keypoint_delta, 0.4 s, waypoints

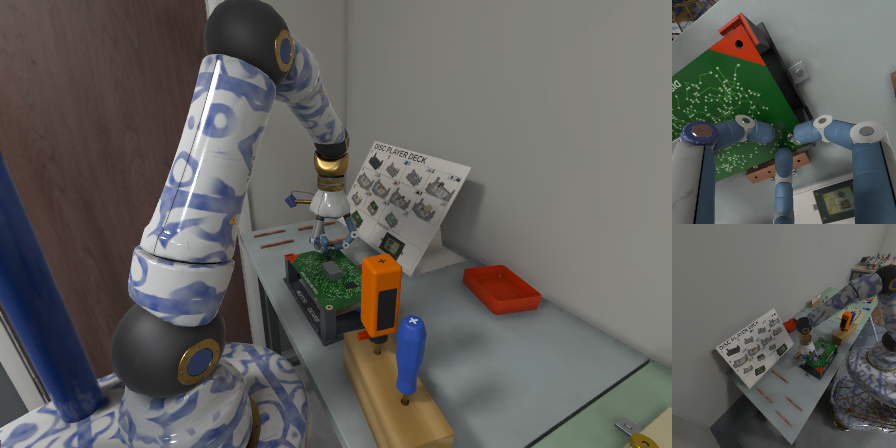R -18 363 677, -4 100 -4, 55 5 84, 22, tips 0 -19 133, 17 10 132, -17 10 133. Base. Camera 437, 0 40 92, 100 0 0

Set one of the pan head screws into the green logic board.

R500508500503501504497500497t500502500i499499500m501500500
